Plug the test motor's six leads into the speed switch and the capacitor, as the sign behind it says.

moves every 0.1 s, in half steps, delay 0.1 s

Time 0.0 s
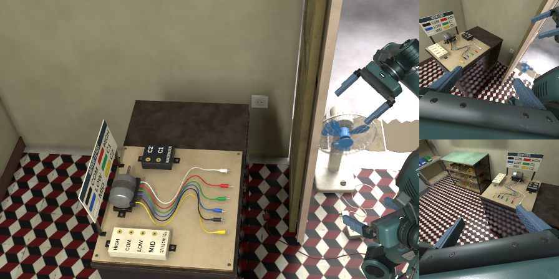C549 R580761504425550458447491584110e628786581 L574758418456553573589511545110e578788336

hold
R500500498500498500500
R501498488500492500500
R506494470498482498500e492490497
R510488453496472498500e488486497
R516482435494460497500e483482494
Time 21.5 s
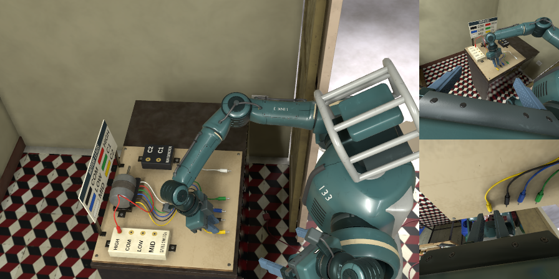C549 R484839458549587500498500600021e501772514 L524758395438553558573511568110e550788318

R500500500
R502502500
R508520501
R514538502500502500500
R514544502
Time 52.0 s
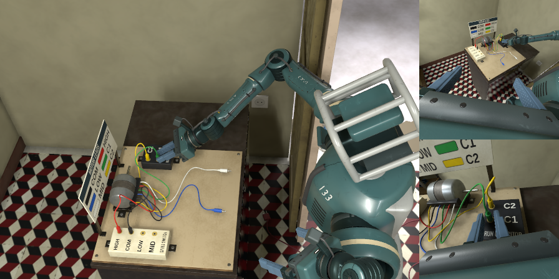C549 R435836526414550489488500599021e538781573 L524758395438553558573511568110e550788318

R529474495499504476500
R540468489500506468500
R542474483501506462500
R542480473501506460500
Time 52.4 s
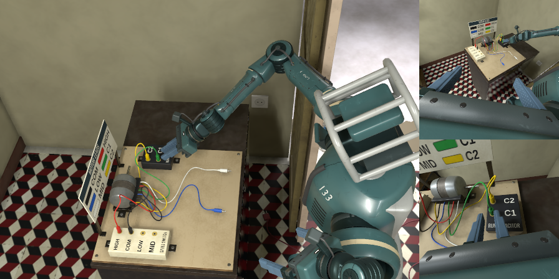C549 R441832524424564491491503600021e538772573 L524758395438553558573511568110e550788318

R545482465501506458500
R546486455499506458500e471454470
R546488451499506460500e470458468
R547492447499506460500e466466464
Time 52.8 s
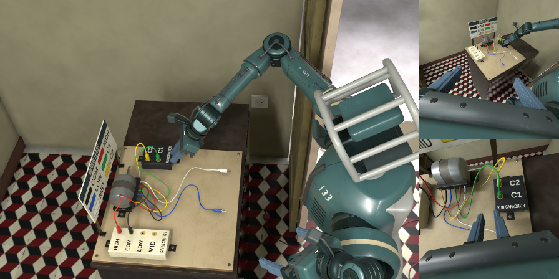C549 R450828516445583493496505600021e534762568 L524758395438553558573511568110e550788318

R547494443499506460500
R546498441499506460500
R544500439501506460500
R544504439501506460500
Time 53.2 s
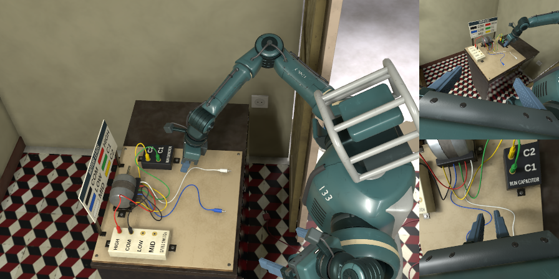C549 R459827504471595494501506600021e527756560 L524758395438553558573511568110e550788318

R544508437499506460500
R542512441499506460500
R541514443499506462500e458508447
R539518446499506462500e462510447
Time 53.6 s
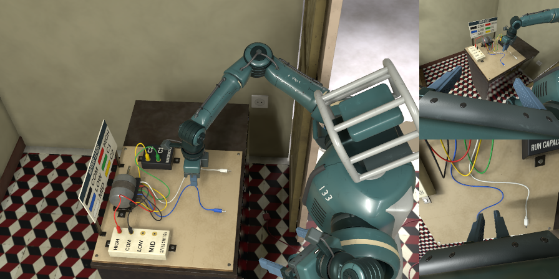C549 R468829492499600495507505600021e518756550 L524758395438553558573511568110e550788318

R538520450499506462500
R536524456501506460500
R535526462501506460500
R532530470499506460500
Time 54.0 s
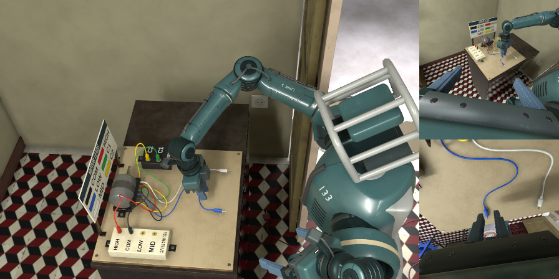C549 R476833481527596494512503599021e511759539 L524758395438553558573511568110e550788318

R529532479498506464500
R520526488499504476500
R511518495499502488500
hold
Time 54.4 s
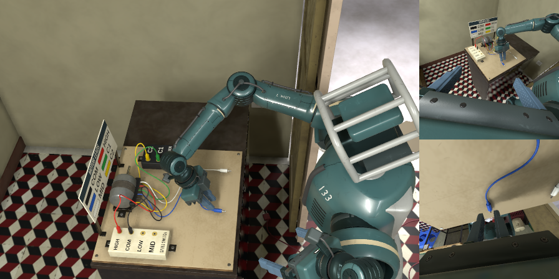C549 R481839478547588492515500599021e506768533 L523758395438553558573511568110e550788318

R500504500
Re499494496
hold
hold
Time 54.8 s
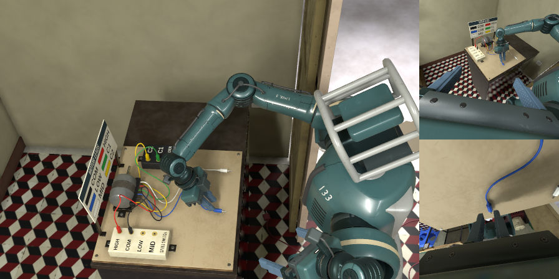C549 R482840478548587492516500599021e506769532 L524758395438553558573511568110e550788318

R508520501
R514538502500502500500
R516544500
R512534499
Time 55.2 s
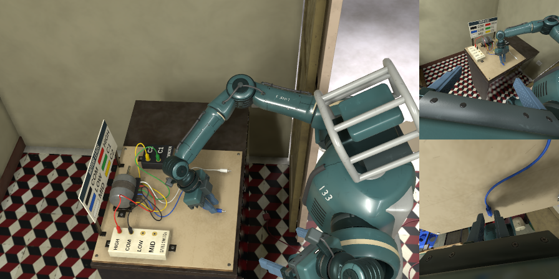C549 R483845478548587492516500599021e506771533 L524758395438553558573511568110e550788318

R508520499
hold
hold
R500504500500500500479
hold
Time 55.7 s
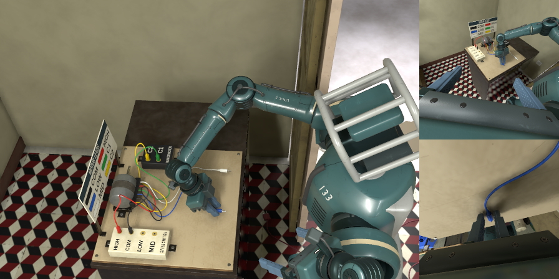C549 R484848478548587492517500599021e506773533 L524758395438553558573511568110e550788318

hold
R501504504502500500500
hold
hold
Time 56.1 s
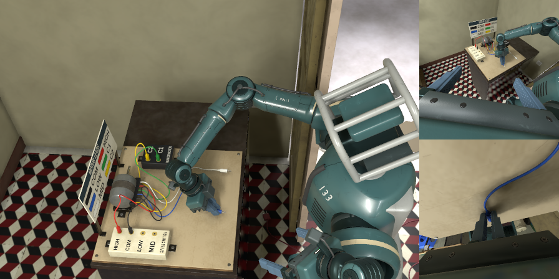C549 R484848477548587491517501599010e506773533 L524758395438553558573511568110e550788318

R496482503501498510500e505470507
R492462501501496522500e512452518
R482446496502496532500e516444520
R477446491502496534500e516448516
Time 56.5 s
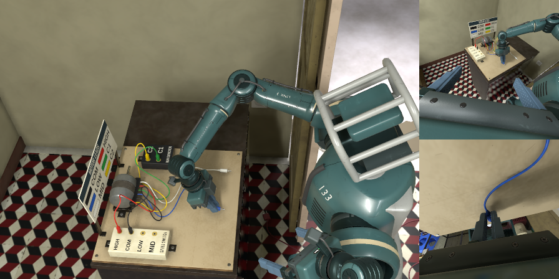C549 R483843477539592493515502599010e507768535 L523758395438553558573511568110e550788318

R467450490500494536500e515450510
R461454487499494538500e514452504
R456460484501494538500
R454464482501494538500
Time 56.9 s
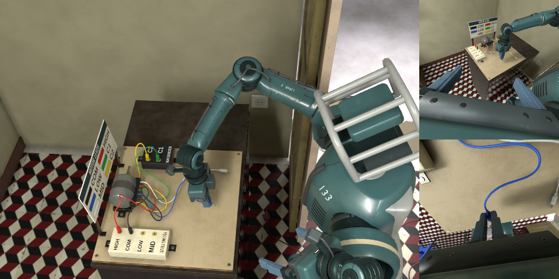C549 R476832475513599494511505599010e510758537 L524758395438553558573511568110e550788318

R450472480502494536500
R446474479499494538500
R442478477499494538500
R442482477501494538500e500478480
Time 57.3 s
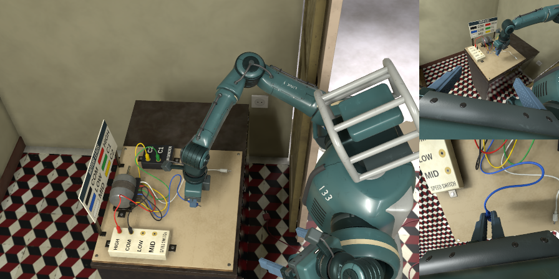C549 R466826471486599495505506600010e511752535 L523758395438553558573511568110e550788318

R440488477501494538500e497480473
R440490477501494538500
R440494477499494538500
R442498477499494538500
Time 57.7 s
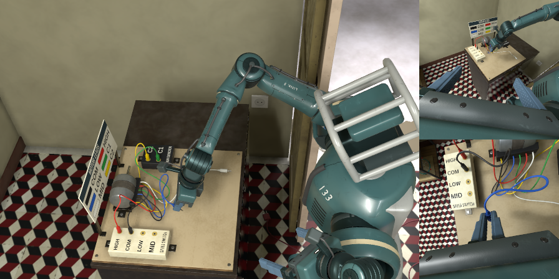C549 R454824466460592494499506600010e510748530 L524758395438553558573511568110e550788318

R442500477501494538500
R444504477501494538500
R446508477499494538500
R450512482499494538500
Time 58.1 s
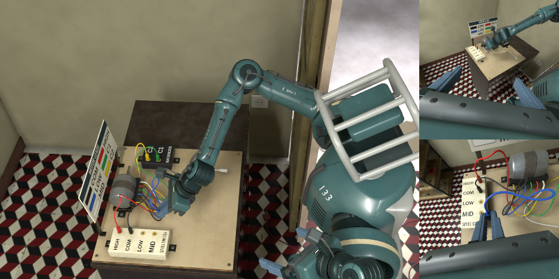C549 R442824461438578493494504600010e508750525 L524758395438553558573511568110e550788318

R454514482501494538500e485528476
R458516485501494538500
R464518485501494538500
R469520490500494534500
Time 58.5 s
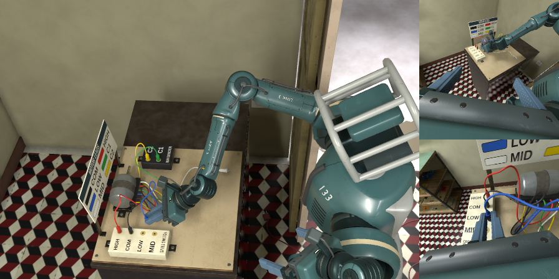C549 R432828458419559491490502599010e505756521 L524758395438553558573511568110e550788318

R481516494499496522500
R492510497
hold
hold
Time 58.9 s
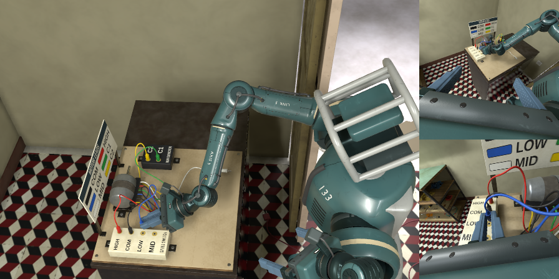C549 R429831456413548489488500599010e503764520 L524758395438553558573511568110e550788318

hold
R497502494
R495506489
R497508488
R499508492
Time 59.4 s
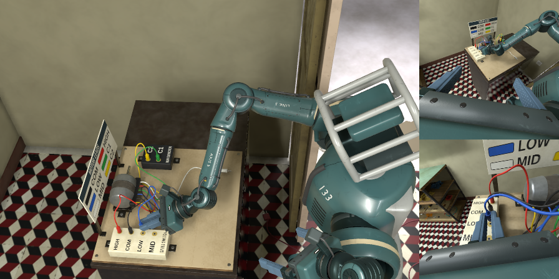C549 R428832455413548489488500599010e503764518 L524758395438553558573511568110e550788318

R499510496
R500512500
R500514500
R500514500
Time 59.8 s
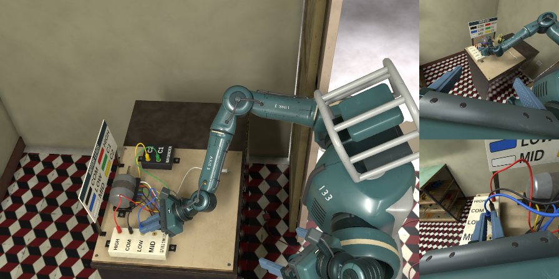C549 R428834454413548489488500599010e502766517 L524758395438553558573511568110e550788318

R500512500
R498510500500498498500
hold
hold
